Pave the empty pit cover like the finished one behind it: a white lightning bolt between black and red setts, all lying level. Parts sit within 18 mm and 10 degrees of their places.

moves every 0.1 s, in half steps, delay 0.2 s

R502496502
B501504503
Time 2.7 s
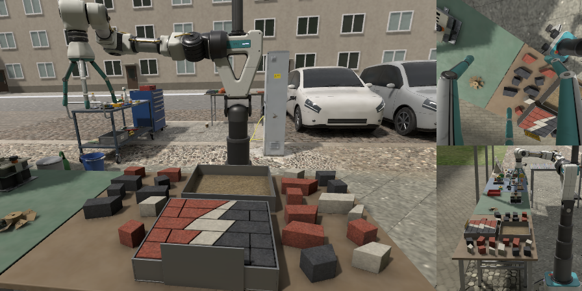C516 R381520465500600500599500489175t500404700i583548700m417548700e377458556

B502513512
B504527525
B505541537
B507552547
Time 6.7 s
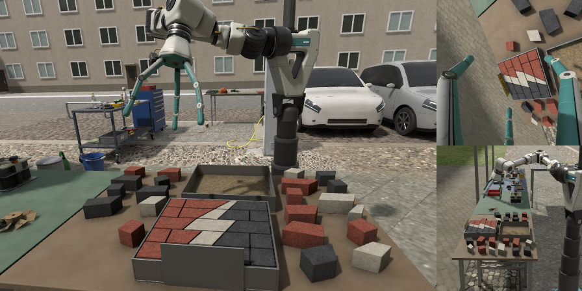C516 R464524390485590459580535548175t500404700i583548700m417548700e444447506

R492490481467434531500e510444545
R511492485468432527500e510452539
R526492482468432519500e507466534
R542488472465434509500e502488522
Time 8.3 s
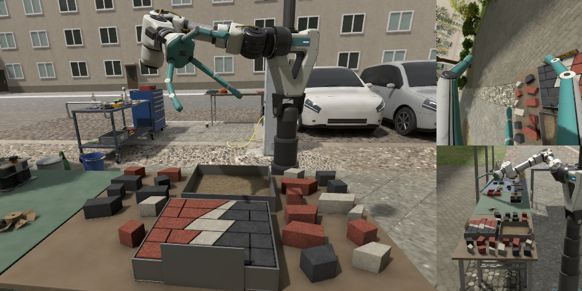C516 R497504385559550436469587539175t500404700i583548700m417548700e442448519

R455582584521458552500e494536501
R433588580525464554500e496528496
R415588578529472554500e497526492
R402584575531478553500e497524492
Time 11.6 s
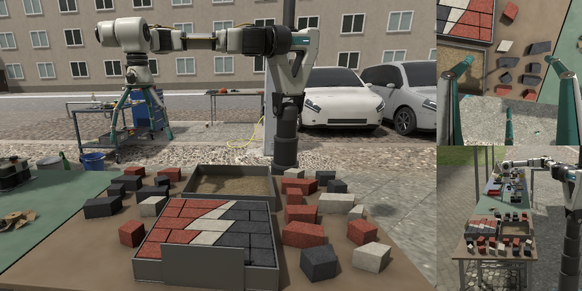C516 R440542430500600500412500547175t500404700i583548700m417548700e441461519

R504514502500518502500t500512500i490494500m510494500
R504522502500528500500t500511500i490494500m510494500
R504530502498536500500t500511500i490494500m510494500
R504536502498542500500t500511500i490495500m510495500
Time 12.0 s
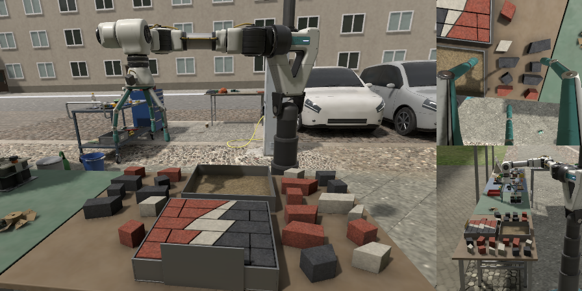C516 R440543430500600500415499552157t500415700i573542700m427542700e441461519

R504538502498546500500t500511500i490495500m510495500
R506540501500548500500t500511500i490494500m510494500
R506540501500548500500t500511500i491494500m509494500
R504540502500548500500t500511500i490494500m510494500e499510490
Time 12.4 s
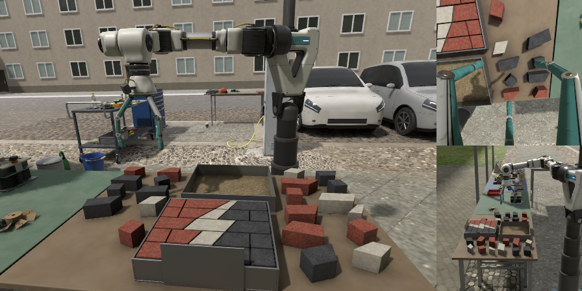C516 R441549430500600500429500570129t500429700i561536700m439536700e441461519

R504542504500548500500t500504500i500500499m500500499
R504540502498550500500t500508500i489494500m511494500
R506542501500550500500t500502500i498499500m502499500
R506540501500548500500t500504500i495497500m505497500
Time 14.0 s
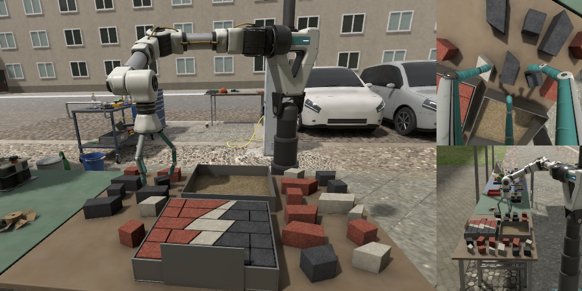C516 R442578430500600500530500595096t500445700i547527699m453527699e441464510

R504524504500530500500
R504516502500522500500
hold
hold
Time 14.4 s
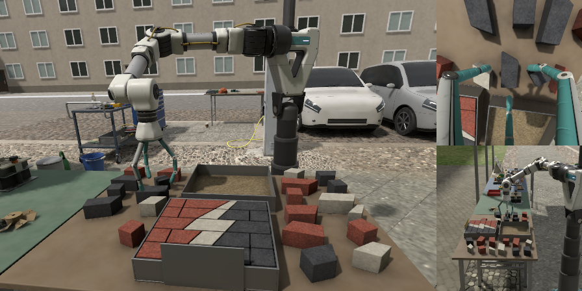C516 R443583430500600500548500588096t500445700i547527699m453527699e441464508

R502498504
hold
hold
hold
R502516504t500503500i497498500m503498500
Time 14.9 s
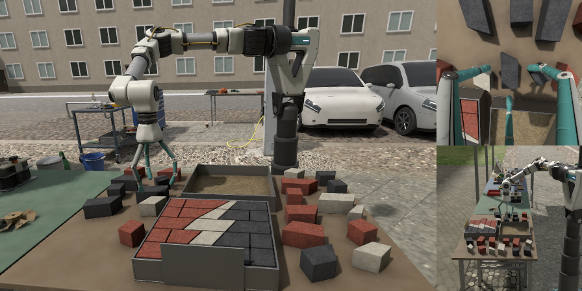C516 R443583430500600500550500586096t500445700i547527699m453527699e442464507

R502532504t500505500i496497500m504497500
R502540504i496497500m504497500
R502534502t500505500i496498500m504498500
R504520502t500505500i495498500m505498500
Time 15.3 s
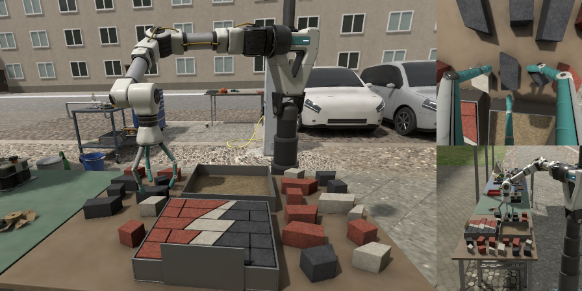C516 R443587430500600500550500586088t500450700i544525699m456525699e442465505

Rt500505500i495498500m505498500
Rt500505500i496498500m504498500
Rt500505500i496497500m504497500
Rt500505500i496497500m504497500
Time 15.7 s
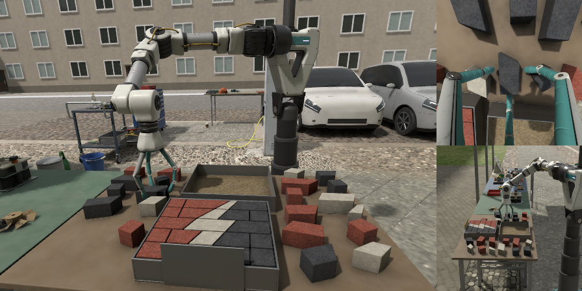C516 R443590430500600500550500586078t500455700i539523699m461523699e442465504

Rt500505500i496497500m500499500
Rt500505500i496498500m499500500
Rt500505500i496498500
Rt500505500i496498500
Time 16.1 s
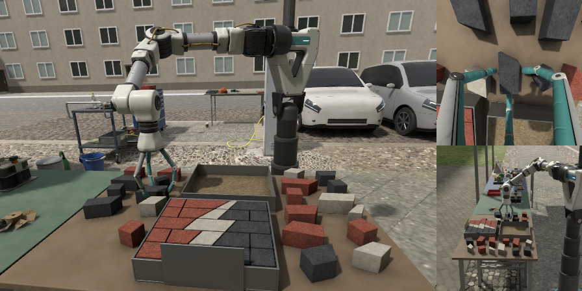C516 R443590430500600500550500587069t500461700i534520699m462522700e442465504

Rt500505500i496498500
Rt500505500i496498500
Rt500505500i496498500
Rt500500499i496497500
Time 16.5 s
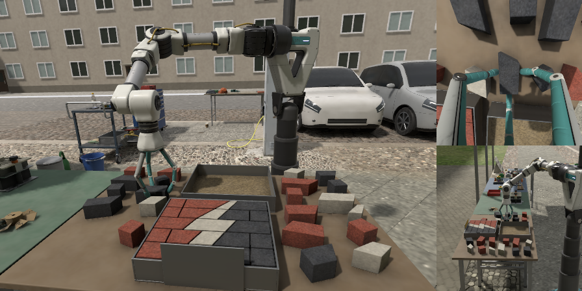C516 R443590430500600500550500587062t500467700i530517700m462522700e442465504

Rt500502500i499499500m501500500
Rt500513497i485491496m516491498
Rt500526493i472483490m531482492
Rt500533489i462477484m540477487
hold
Ri463476484
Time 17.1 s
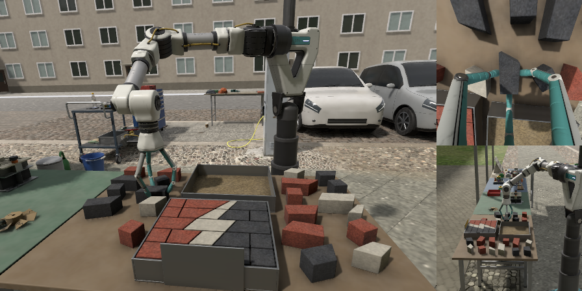C516 R443590430500600500550500587054t500471699i526516699m465520699e442465504

Rt500530490i463475484
hold
hold
R502494504
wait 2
R502490504i464474484
R502484504
R502470504
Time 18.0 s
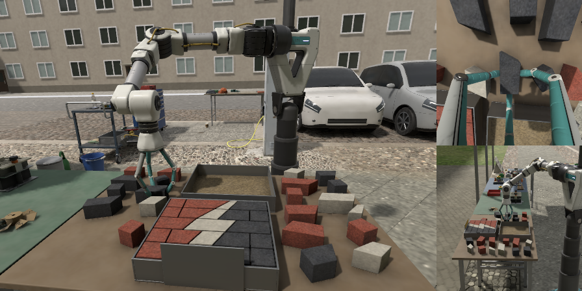C516 R443590430500600500550500587054t500472698i526517699m465520699e442465504

R502454502
R504428504
R510404505e493494539
R527402512i463473483
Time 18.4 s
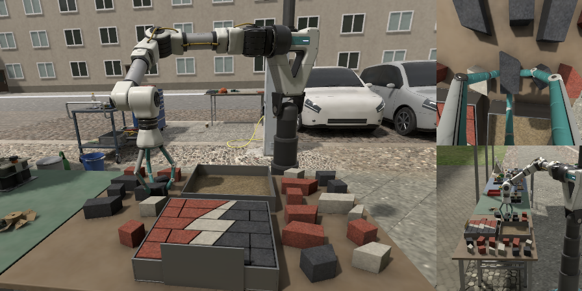C516 R443585430500600500550500587053t500472698i526516699m466520699e442464507

R550416520
R583444531500502500500
R614468540500504500500
R639484548500506500500e499498512
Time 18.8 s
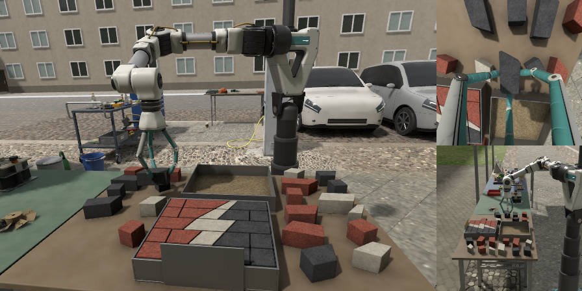C516 R449572432500600500550500586053t500472698i527516699m466520699e441462514

R651492555e500502504
R658494556500506500500e501504492
R658496558502506500500e502506478
R660494558502506500500
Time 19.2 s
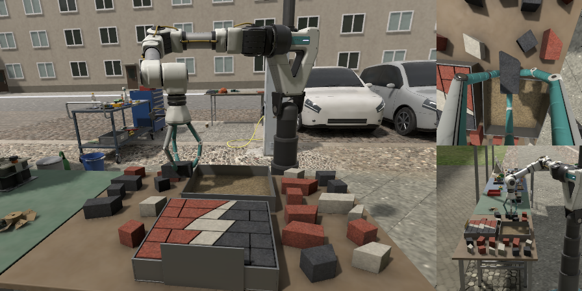C516 R471571440499600499553501585053t500472698i527516699m466520699e441462516

R660494556500506498500
R660494556500506498500
R658496558500506498500
R660496558502506500500
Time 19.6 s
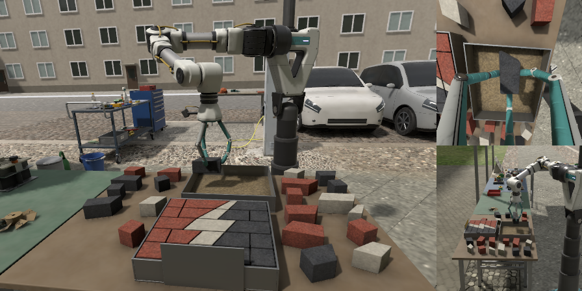C516 R496571448500600499556501583053t500472698i527516699m466520699e441463509

R658498558502506500500
R647502555500506500500t500529491i463472483m536478488
R631504549500506498500
R602504539
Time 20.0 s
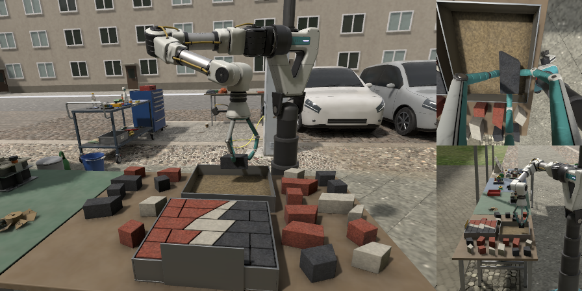C516 R520572457499600500558500581053t500472698i527516699m466520699e446467491

R571502528
R540500517502502500500e521506462
R519496510
hold
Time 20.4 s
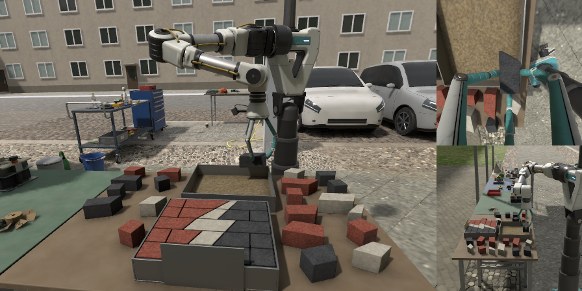C516 R534573462500600500560500580053t500471698i527515699m466520699e452472477

Rm535478489
hold
hold
R500502504498500500500
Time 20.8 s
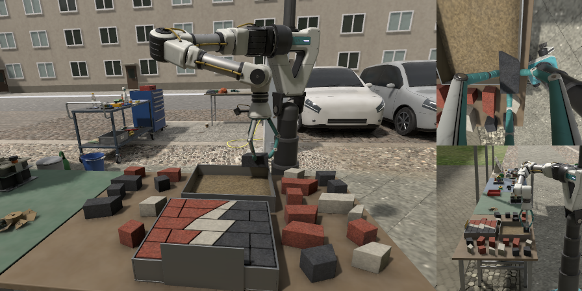C516 R534573462500600501560500580053t500471699i527515699m467520699e452471476

R501510506
R501522506t501530491m534479489
R500532504
R502536504
R504536504
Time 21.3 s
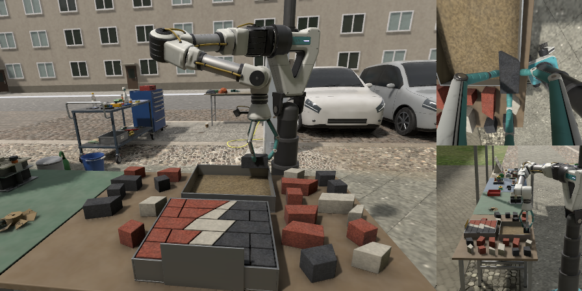C516 R534576463500600500560500580053t500471699i527515699m467520699e453472475

R509530507
R511522509
Rt501530491i462473482m533478489
hold
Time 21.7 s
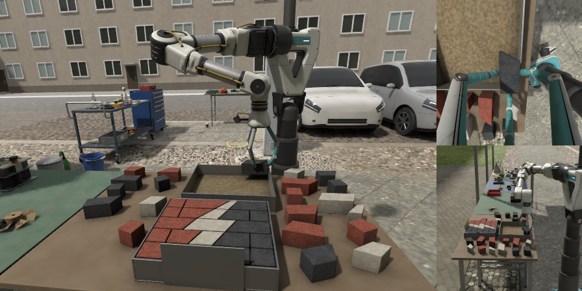C516 R535582463500600500560500580053t500471699i527515699m467520699e454474473

R502498504
hold
hold
Rt501530491i463473483m532479490
R502498502t501522494i472479489m525484493
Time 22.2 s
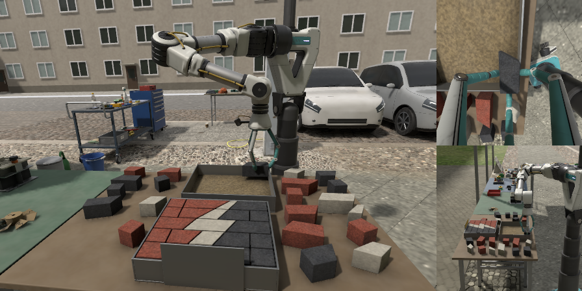C516 R535583463500600500560500580053t500471699i527515699m466519699e455475472

Rt500508498i490493497m509495498
Rt500499500i501500500m500501500
Rt500499500i501501500m499501500
Rt500499500i502501500m499501500
R500492504t500498500i502501500m497501500
R502484502t500490500i508505500m493504500
R507474491t500489500i509505500
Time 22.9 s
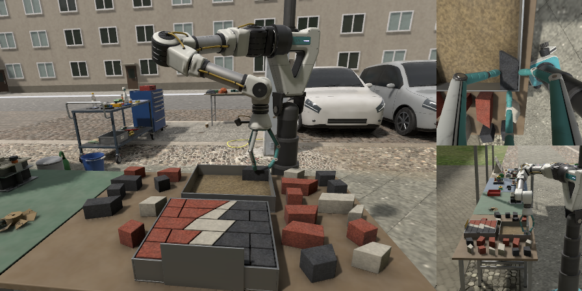C516 R535583463500600500560500580057t500468699i528516699m465520699e455475472

R516470478m497502501
R530474453i503502501m501500501
R544482426500502500500t500499501m503498501
R557490399m503498500
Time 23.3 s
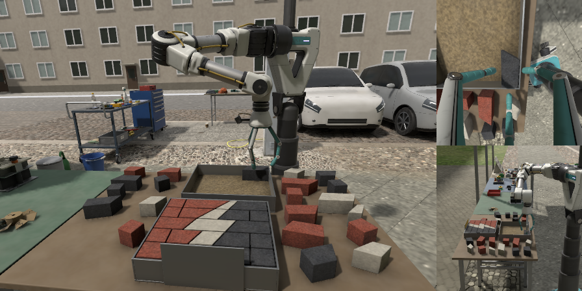C516 R536580462500600500560500580075t500458699i537521699m459524699e455474472

R566496380500504500500e561508422
R573500371500504500500
R575504369500504500500
R569512375498504500500
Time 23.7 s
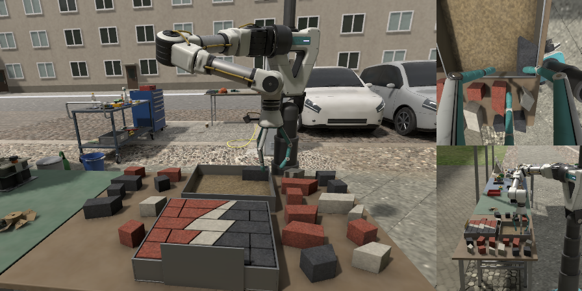C516 R543578448500600500561500579074t500457700i537521700m462522700e462475462

R563518390498504500500
R549520415
R535514443
R519508468
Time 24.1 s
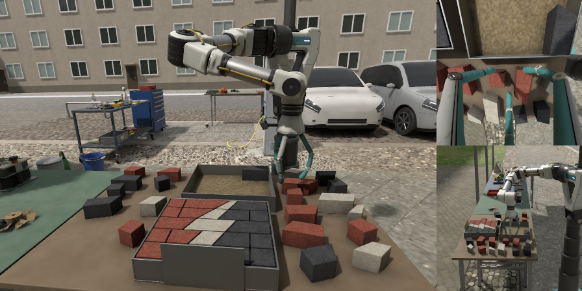C516 R554580428499600500563500578074t500457700i537521700m462522700e474478450

hold
hold
hold
hold
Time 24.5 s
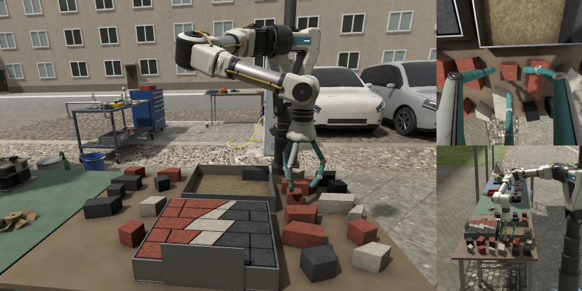C516 R559583420500600500563500578074t500457700i537521700m462522700e480480446

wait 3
R500500502
hold
hold
R498516504t500505500i495498500m504498500e496500502
R496532504e500508502
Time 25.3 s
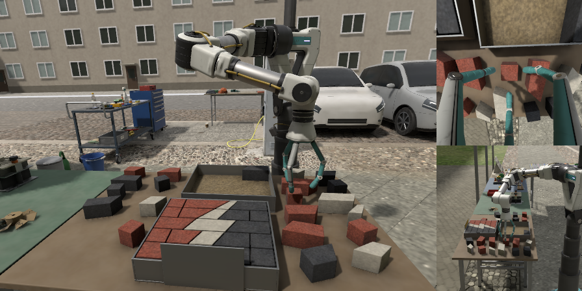C516 R558583420500600500563500578074t500457700i537521700m462522700e479480446

R498540504t500505500i495497500m504498500e504512500
R500536504t500506500i495497500m505497500
R500522504t500506500i495497500
Rt500506500i495497500m505497500
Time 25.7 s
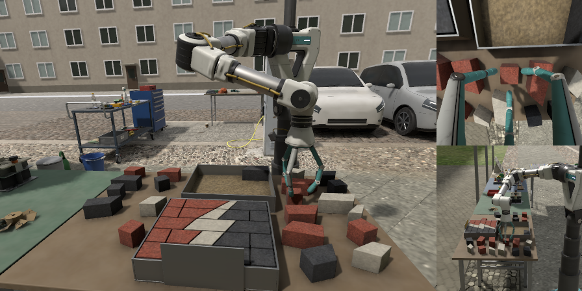C516 R558588420500600500563500578062t500463700i532518700m467519700e480481445

Rt500506500i495497500m505497500
Rt500501500i495497500m505497500
Ri499499500m505497500
Ri500499499m505497500
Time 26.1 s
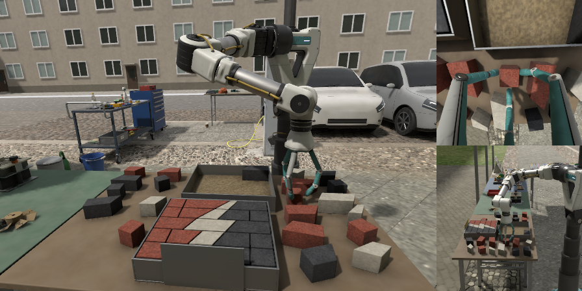C516 R558590420500600500563500578051t500468700i527517700m473516700e481482445

Rm505497500
Rm505497500
Rm505497500
Rt500502500m501499500
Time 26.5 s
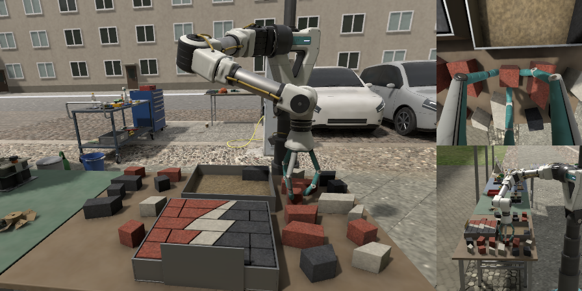C516 R558590420500600500563500578047t500467700i528517700m479512700e481482445

Rt500508498i492495498m508495497
Rt500514496i484490495m515491494
Rt500517495i478487493m520488492
Ri479487494m519489493
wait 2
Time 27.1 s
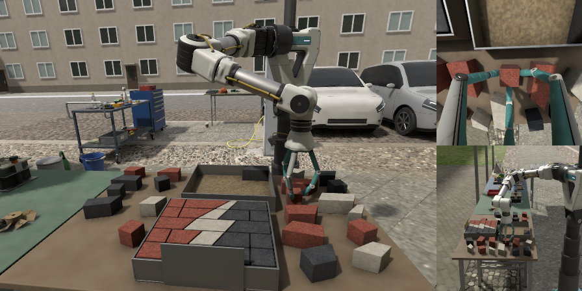C516 R558590420500600500563500578042t500471699i526517699m482511699e481482445

hold
hold
R502496502
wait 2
R502490502
R502484502i481486494m519491493
R502472502
R502458504
R500432504
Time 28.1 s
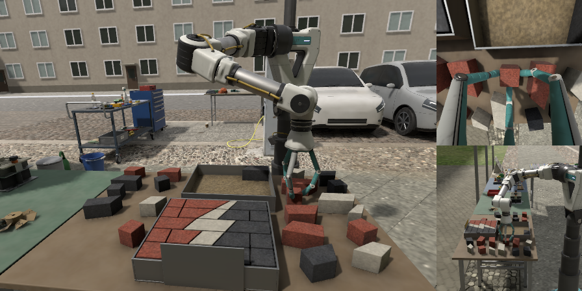C516 R558589420500600500563500578042t500471699i526517699m482511699e480481446

R495408507
R477406516
R454420528
R418448547
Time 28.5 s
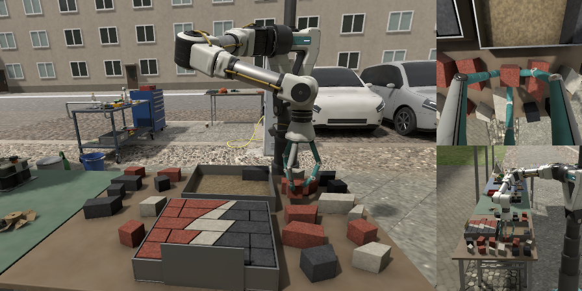C516 R558579420500600500563500577042t500471699i527516699m482511699e477477447

R389472564500498500500
R366488578
R355494587
R352496593
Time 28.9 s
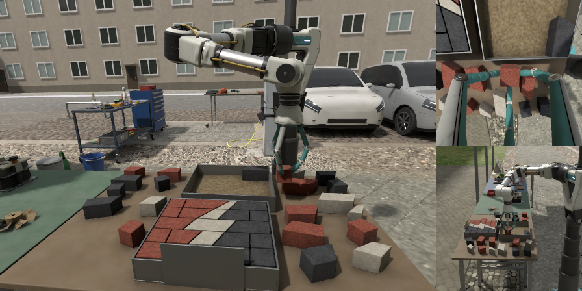C516 R547571426500600499563500578042t500471699i527516699m482511699e467474456

R350496598502498500500
R352496599
R355496603500496502500e433458699
R357498605e450458707
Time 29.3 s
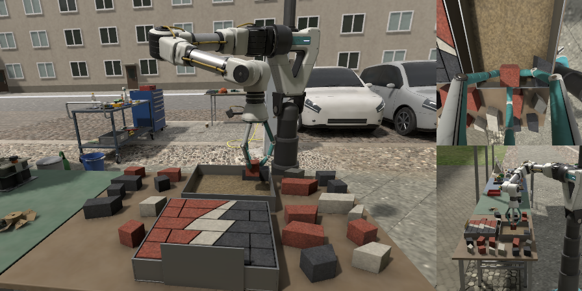C516 R524571439500600499562500578042t500471699i527516699m482511699e450469480

R359500607
R370502602502498502500i479486494m518490494
R386506592
R412504572
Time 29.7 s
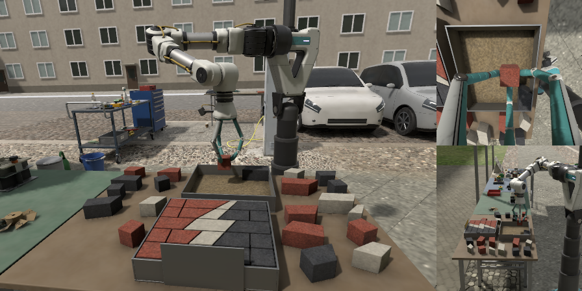C516 R500571455500600499561501579042t500471699i527516699m482511699e441463511

R438504550e508478586
R466500529e505490554
Re502498526
hold
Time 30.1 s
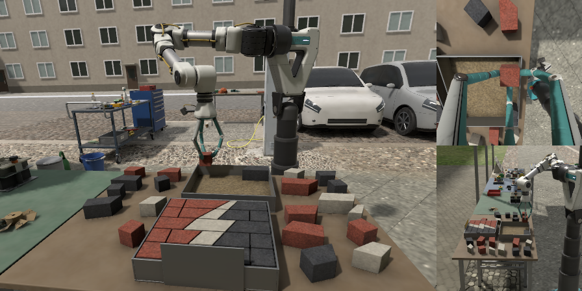C516 R484572468500600500560500580042t500471699i527516699m482511699e441456533

hold
R502498500500500500500
hold
hold
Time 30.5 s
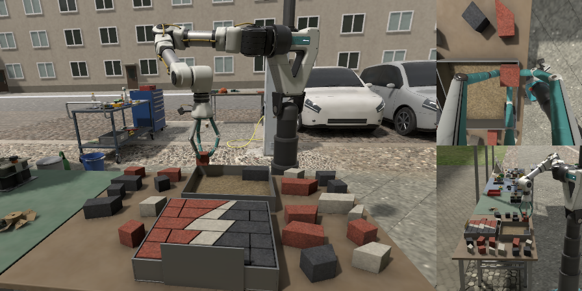C516 R482573469500600500560500580042t500471699i527516699m482511699e442456536

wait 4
R504498498
hold
Rt500514497i478486493m517490494
R502496500
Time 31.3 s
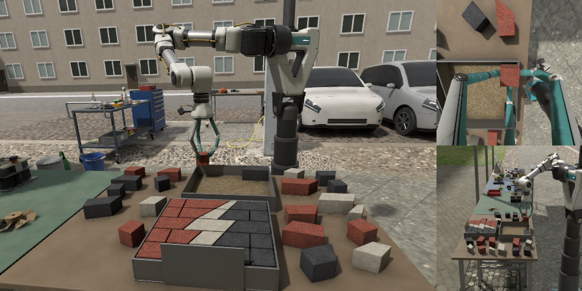C516 R482573469500600500560500580042t500471699i527516699m482511699e442456535

hold
hold
R504502500500498500500
R504512498
R504524498
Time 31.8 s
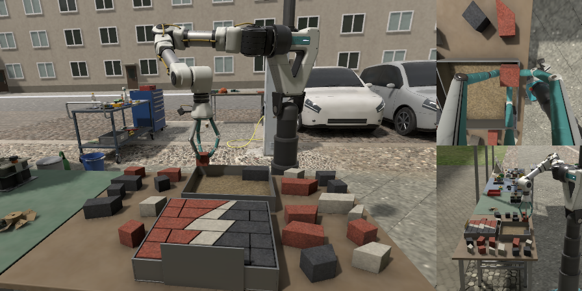C516 R482573469500600500560500580042t500471699i527516699m482511699e442456535

R504534500
R502538502
R500540504
R499532506
